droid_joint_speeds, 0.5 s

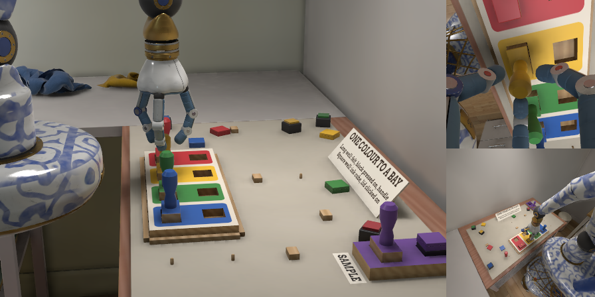R joints -53 17 -32 138 19 30 48, 338 119 107, 0 0 -100, 73 -68 -1, 38, tips 0 -27 147, 24 13 147, -23 13 146. Torso joints 530. Base. Camera 296 -1082 507, 12 94 -33, 99 -12 0

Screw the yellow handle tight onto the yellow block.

[0.44, -0.06, 0.49, 0.01, -0.30, -0.05, -1.72, 0.73, 0.000, 0.000, 0.000, 0.000, 0.000, 0.000, 0.000, 0.000, 0.000, 0.000, 0.000, 0.000, 0.000]
